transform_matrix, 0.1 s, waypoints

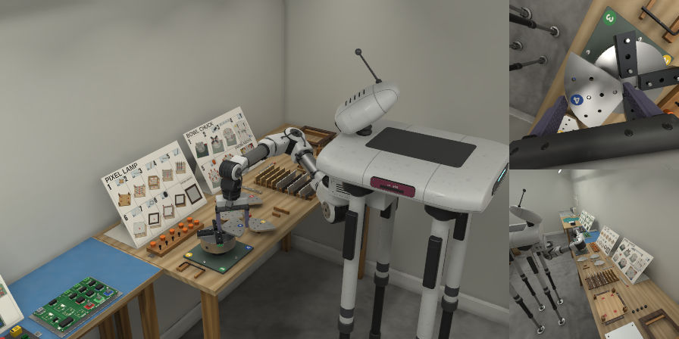R 570 197 978, -1 1 -100, 71 70 0, 90. Base. Camera -488 1559 2063, 51 -73 -45, -82 -57 -2
matrix: -0.701 0.713 -0.012 0.570 0.713 0.701 0.011 0.197 0.016 -0.001 -1.000 0.978; gripper: 0.090
base: 0.000 0.000 0.000

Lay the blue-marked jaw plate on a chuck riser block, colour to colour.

matrix: -0.701 0.713 -0.015 0.570 0.713 0.701 0.008 0.197 0.017 -0.005 -1.000 0.978; gripper: 0.096
